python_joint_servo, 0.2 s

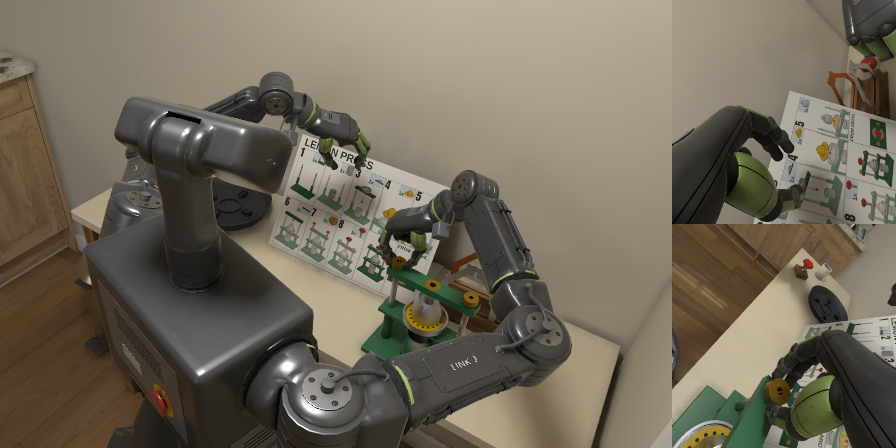R joints 85 20 -75 79 111 -78 -51, 472 19 238, 0 -1 -100, -32 95 -1, 21, tips 15 29 124, 24 66 125, 7 64 125, -10 40 63, -21 39 57. L joints 66 59 -39 112 73 -72 1, 522 240 333, 31 1 -95, -73 64 -23, 34, tips 14 -22 124, 24 -71 125, 6 -71 125, -10 -40 66, -21 -39 60. Torso joints 466. Base. Camera -222 -473 977, 56 55 -62, 73 -68 7
right.servo_j([1.477, 0.346, -1.317, 1.376, 1.931, -1.359, -0.890])
right.gripper.move(0.021)
right.move_thumb(0.015, 0.029, 0.124)
right.move_index(0.024, 0.066, 0.125)
right.move_middle(0.007, 0.064, 0.125)
right.move_ring(-0.010, 0.040, 0.063)
right.move_little(-0.021, 0.039, 0.057)
left.servo_j([1.149, 1.021, -0.689, 1.954, 1.277, -1.261, 0.018])
left.gripper.move(0.034)
left.move_thumb(0.014, -0.022, 0.124)
left.move_index(0.024, -0.071, 0.125)
left.move_middle(0.006, -0.071, 0.125)
left.move_ring(-0.010, -0.040, 0.066)
left.move_little(-0.021, -0.039, 0.060)
torso.move(0.466)
base.move(0.000, 0.000, 0.000)

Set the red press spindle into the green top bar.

right.servo_j([1.514, 0.463, -1.394, 1.616, 1.728, -1.114, -0.351])
right.gripper.move(0.006)
right.move_thumb(0.016, 0.045, 0.119)
right.move_index(0.023, 0.056, 0.122)
right.move_middle(0.006, 0.056, 0.122)
right.move_ring(-0.010, 0.040, 0.061)
right.move_little(-0.020, 0.040, 0.054)
left.servo_j([1.146, 1.022, -0.689, 1.954, 1.276, -1.258, 0.018])
left.move_thumb(0.015, -0.021, 0.124)
left.move_index(0.024, -0.072, 0.125)
left.move_little(-0.021, -0.039, 0.059)
torso.move(0.467)
